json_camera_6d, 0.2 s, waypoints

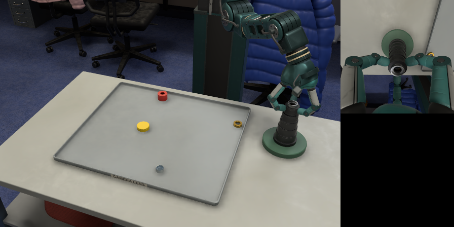R 345 -10 1044, 2 80 60, -64 -46 62, 37, tips 0 -26 135, 24 14 135, -23 13 136. Base. Camera 755, -1 -80 -60
{"arm": {"position": [0.345, -0.010, 1.044], "rotation": [-0.769, 0.398, -0.500, -0.639, -0.456, 0.620], "gripper": 0.037, "thumb": [0.000, -0.026, 0.135], "index": [0.024, 0.014, 0.135], "middle": [-0.023, 0.013, 0.136]}, "base": [0.000, 0.000, 0.000]}

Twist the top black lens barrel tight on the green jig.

{"arm": {"position": [0.345, -0.011, 1.043], "rotation": [-0.453, 0.542, -0.708, -0.892, -0.263, 0.369], "gripper": 0.040, "thumb": [0.000, -0.027, 0.135], "index": [0.025, 0.015, 0.135], "middle": [-0.025, 0.014, 0.136]}, "base": [0.000, 0.000, 0.000]}
